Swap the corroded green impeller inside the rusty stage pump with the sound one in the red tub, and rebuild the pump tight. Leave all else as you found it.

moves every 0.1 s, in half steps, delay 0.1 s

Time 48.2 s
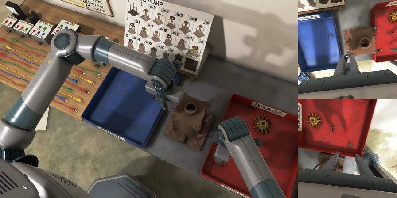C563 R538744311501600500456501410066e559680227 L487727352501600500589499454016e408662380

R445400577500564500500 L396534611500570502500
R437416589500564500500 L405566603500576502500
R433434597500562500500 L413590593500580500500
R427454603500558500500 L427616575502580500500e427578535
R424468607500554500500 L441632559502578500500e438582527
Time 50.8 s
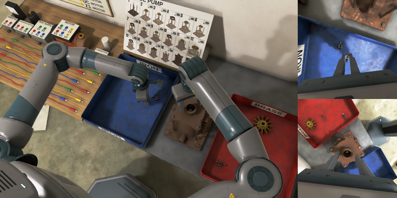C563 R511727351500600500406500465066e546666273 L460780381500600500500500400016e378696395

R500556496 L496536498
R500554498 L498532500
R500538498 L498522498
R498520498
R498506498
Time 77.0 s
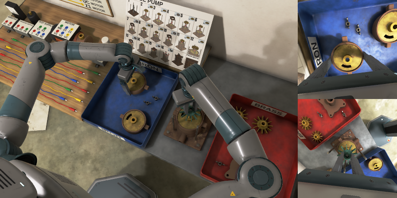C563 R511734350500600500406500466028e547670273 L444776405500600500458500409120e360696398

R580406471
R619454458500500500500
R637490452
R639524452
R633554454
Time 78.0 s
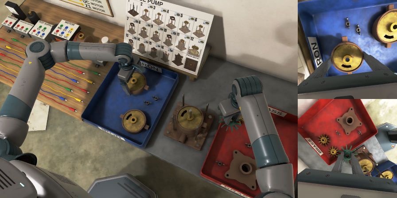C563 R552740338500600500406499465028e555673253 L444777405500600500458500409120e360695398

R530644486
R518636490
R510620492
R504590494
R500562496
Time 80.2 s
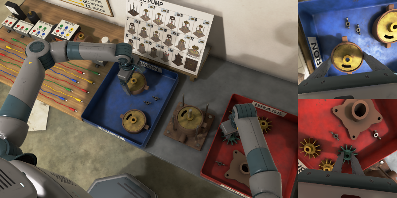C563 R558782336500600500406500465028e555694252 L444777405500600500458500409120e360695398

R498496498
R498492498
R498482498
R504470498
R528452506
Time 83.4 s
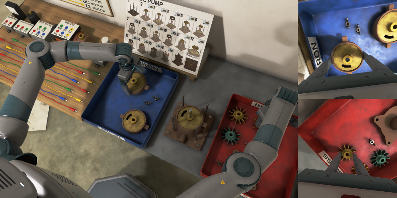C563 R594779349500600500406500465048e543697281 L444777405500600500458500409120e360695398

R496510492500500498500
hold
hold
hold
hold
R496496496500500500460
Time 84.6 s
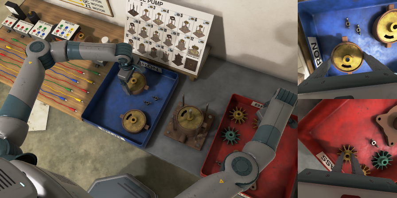C563 R594782349500600500406500465027e542699282 L444777405500600500458500409120e360695398

R494462494
R492430494
R488398494
R478368496
R468348496
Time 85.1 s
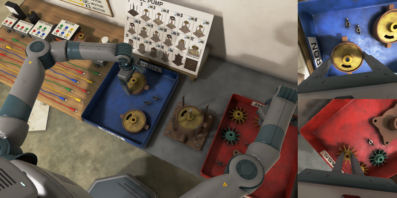C563 R594774348500600500406500465027e545694278 L444777405500600500458500409120e360695398

R450340497
R434342497
R414352497
R396364499e504426472
R378382498500500502500e502436476
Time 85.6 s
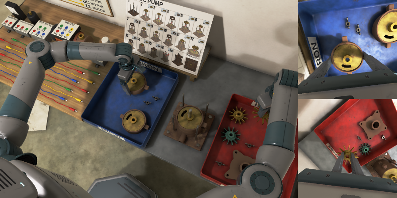C563 R584744349501600500406501465027e550678269 L444777405500600500458500409120e360695398

R362398500
R350420498
R342436500
R336454500
R332466502
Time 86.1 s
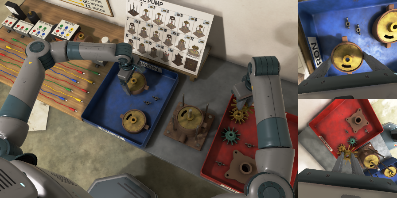C563 R558725349501600500406501465027e551667263 L444777405500600500458500409120e360695398

R328478502
R330488502
R340498500
R358504500e479492542
R392512500
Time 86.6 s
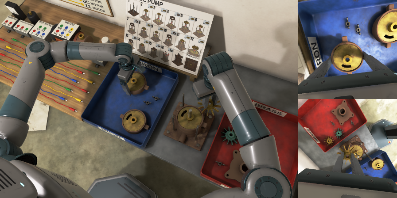C563 R526721350501600500406501465027e548663268 L444777405500600500458500409120e360695398

R426516499
R458516497
R480512498
hold
hold
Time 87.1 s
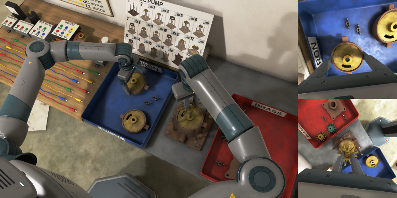C563 R511724350500600500406500465027e546663272 L444777405500600500458500409120e360695398

hold
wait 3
R500498496
R502498496
hold
hold
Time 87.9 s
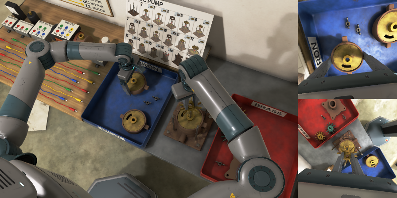C563 R511725350500600500406500465027e546663272 L444777405500600500458500409120e360695398

hold
hold
R498514498
R500532498
R500544498502500500500
R500544498
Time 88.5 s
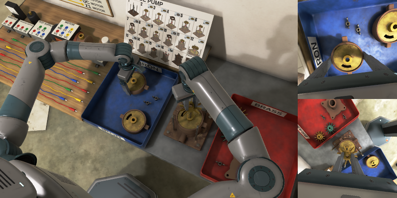C563 R511728350500600500406500465027e546665272 L444777405500600500458500409120e360695398

R500542498
R498544496
R498552496
R498562496
R498570496
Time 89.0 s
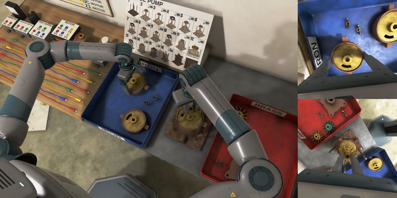C563 R511738351500600501406500465027e547670272 L444777405500600500458500409120e360695398

R500572496
R498566496
R500556496
R498542498
R498530498
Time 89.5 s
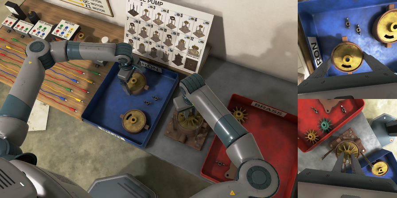C563 R512752351500600500406500465027e548678273 L444777405500600500458500409120e360695398

R498516498
hold
hold
R500500496500500500521 L500480498
R500498496 L500468498
L502442496
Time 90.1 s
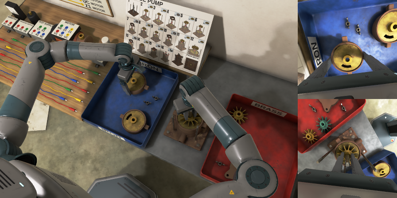C563 R511755351500600501406500465038e548681273 L444776405500600500458500409120e360695398

R498492496 L504414492
R498478496e496482506 L510384486
R498460496e496472504 L516364480e518432502
R498434496e496462504 L530354470e532428496
R498410496e494456502 L541354463e546428497
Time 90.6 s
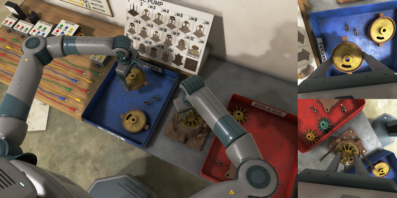C563 R512753351500600500406500465048e548678273 L446761404500600500458500409120e360688398

R498384496 L555362451500502500500e560434491
R508372498 L567372441e574432485
R552388507 L579386429e590438479
R604418515 L589400421e598446473
R648454522 L597416415e606454468
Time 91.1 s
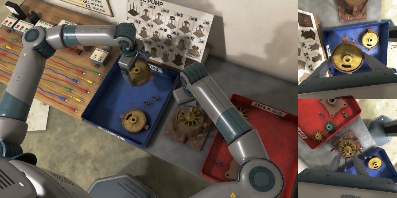C563 R513732351500600501406500465048e547667272 L457736395500600499458499409120e371674397

R670482524 L605430412e613462462
R676512527 L607444408e615470456
R674540526 L609454406e621474448
R656576524 L609464404e619480442
R636610522 L609472404e623484434
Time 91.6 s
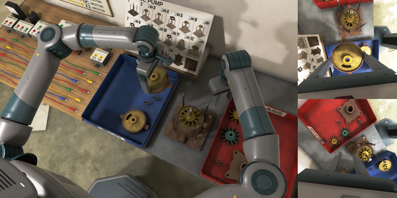C563 R545729357498600500406499465048e548668271 L478724378500600500458499409120e393666389

R608640516 L609480402e621490428
R580660511 L609486404e617494422
R552662507 L603492407e609500420
R530654504 L593496417e597504421
R514626502 L569502435e573508437
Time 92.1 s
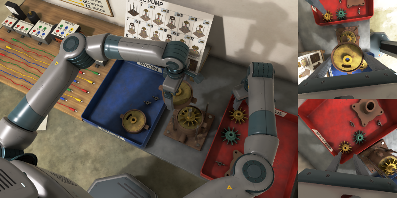C563 R567756360498600500406498465048e546683277 L501722359499600499458499409120e417664375

R504594500 L545508457e553512455
R498558500 L522508478e528510474
R496530500 L506504490e516508486
L500498496e508504492
R496502498 Le506502494
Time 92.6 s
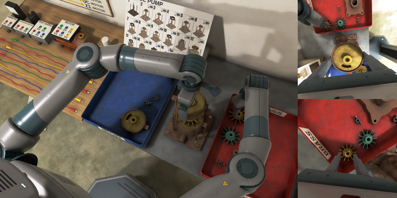C563 R570775361499600500406500465048e544693280 L511725351500600500458500409120e427665367

hold
hold
hold
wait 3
R494494500 L492488500
R492494500
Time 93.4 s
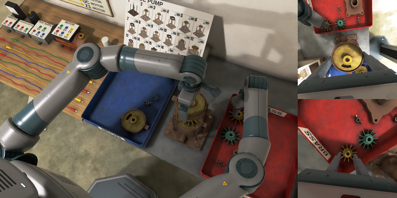C563 R570775361500600500406500465048e544693280 L511726350500600500458500409120e427666367

L492488500
hold
hold
hold
R496510496500500498500 L496510500
R494524496 L496530502
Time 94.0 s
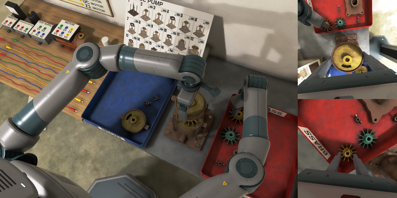C563 R569775361500600500406500465048e544693280 L511726351500600500458500409120e427666367

R494534496 L496552502
R494532498 L496562500e504542504
R496522498 L496560498e504536502
L494552498e502534502
L496540498e502528500
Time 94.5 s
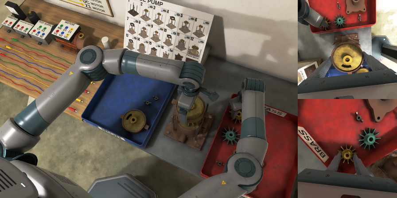C563 R569781361500600500406500465048e543696280 L511737351500600500458500409120e427672369

L494536498e508530498
L496540498e506534498
L496548500502500500500e508534496
L496544500e506532496
L496534500e506528496
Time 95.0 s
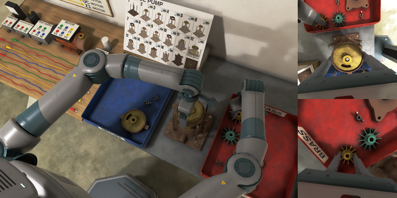C563 R569782361500600500406501465048e543696280 L511748351500600500458500409120e427679369

L496528498e504524496
L496526498e504522496
L496522498e504518496
L496516498e504514496
Le504506496
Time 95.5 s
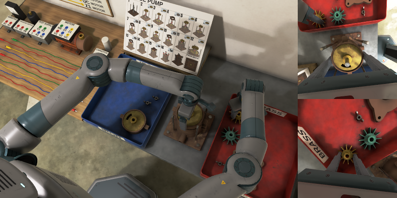C563 R569782361500600500406501465048e543696280 L511756351500600500458500409120e427684369

L494500500
hold
hold
hold
hold
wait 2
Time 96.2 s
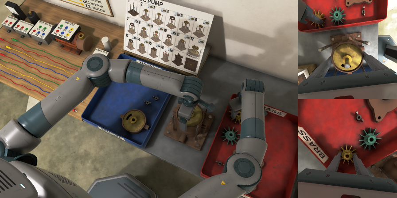C563 R569782361500600500406501465048e543697280 L511757351500600500458500409120e427684369

hold
R498498500498500500460 L494506500500500500510
R498498500498500500460 L494504500
R496498500498500500466 L496502500
L498494500
L498478498
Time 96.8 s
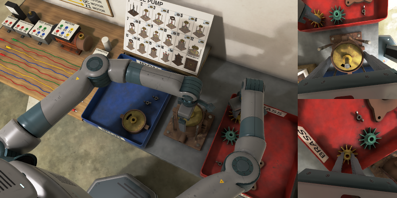C563 R569782361500600500406500465027e542697282 L510758351500600500458500409128e427684369

R496494498 L498454498
R496480498 L496422498
R496458498 L496390500e502438494
R496422498 L496362498e500420490
R492390498 L486350498e494412492
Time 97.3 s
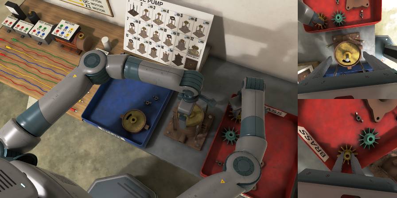C563 R569779361500600499406500465028e542696281 L511745351500600500458500409128e427679369

R486364496 L446374499
R478350496 L398410505
R470344496 L356452510
R458342493 L332482514e371488588
R442348491 L324508511
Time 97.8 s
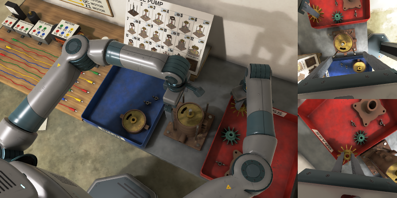C563 R566752361501600500406500465028e545682278 L496726352501600501458501409128e417665376

R428356485 L324526509
R408372481 L330550508
R390390478 L338570508
R370418476 L354598506
R356444474 L374620506
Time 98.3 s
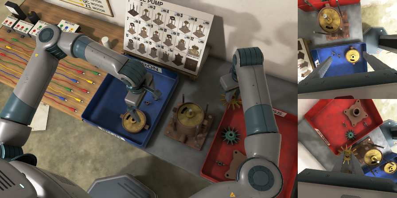C563 R550726358501600500406501465028e546668273 L463733354501600501458501409128e389668391

R346468472 L400640505e422588527
R346484472 L426646501e444588517
R358498472e492492512 L452636499500502502500
R376508474e490496516 L470618498
R408514481 L484584498
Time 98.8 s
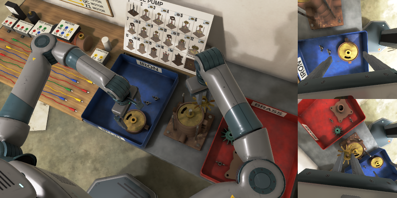C563 R521721353501600500406501465028e546663272 L446760355500600500457500410128e373684397

R438518487 L492556498
R466516492 L496532498
R482512496 L498518500
hold
hold
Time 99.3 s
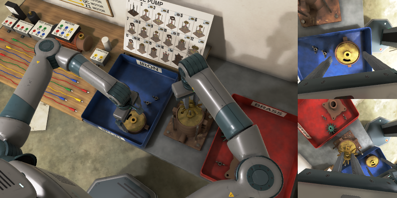C563 R511724351500600499406500465028e545663274 L445771355500600500457500410128e372692397

L498500498
R498498498
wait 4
R500498498 L502498498
R500498496
hold
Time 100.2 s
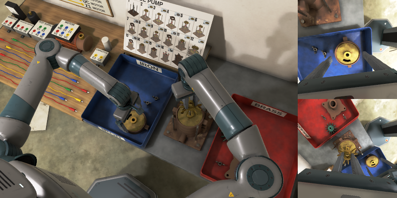C563 R511725351500600499406500465028e545664274 L445771355500600500457500410128e372692397

hold
hold
hold
R498518498 L498514498
R498538498502500500500 L498532496498498500500
R498548498 L498550496
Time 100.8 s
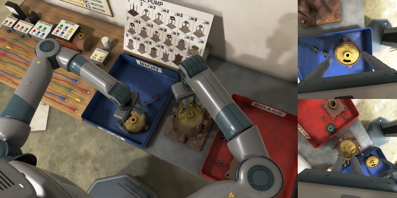C563 R511726351500600499406500465028e546664273 L445772355500600500457500410128e372692397

R500546498 L500560496
R498548498 L500556498
R498554498 L498548498
R498560498 L498530498
R498562498 L498514498
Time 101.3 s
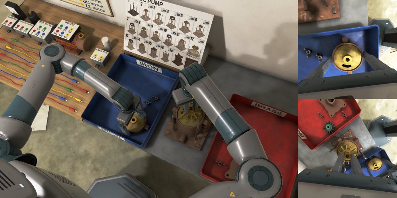C563 R511737351500600500406500465028e547670273 L445783355500600499458499409128e373700396

R498552498
R498538498
R498520498
R498508498
hold
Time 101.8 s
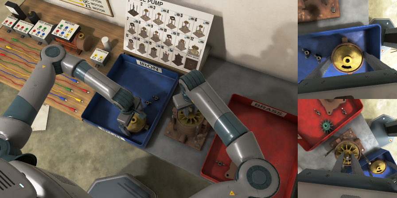C563 R511746351500600500406500465028e547675273 L445784355500600499458499409128e372701396

hold
R498500498500500500539 L498500500502500498460
L500498500502500498460
L498498498502500500460
R498492498 L498498498502500500490
R498476498 L498498498502500500490
